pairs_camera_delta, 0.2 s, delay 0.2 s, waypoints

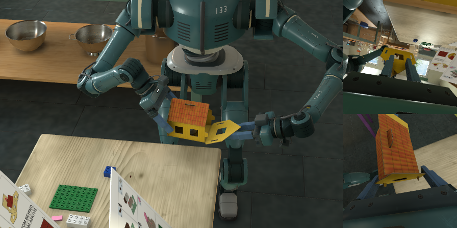R 10 12 1655, 64 70 31, -30 60 -74, 105. L 197 55 1612, -88 11 45, -30 61 -74, 30. Camera 1967, -3 -78 -62

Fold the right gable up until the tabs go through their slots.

R: position x=-1 y=+0 z=+0 rotation rx=+0.0 ry=+0.0 rz=+0.1 grip=-6 | L: position x=-31 y=-33 z=-13 rotation rx=-3.9 ry=+9.1 rz=-10.5
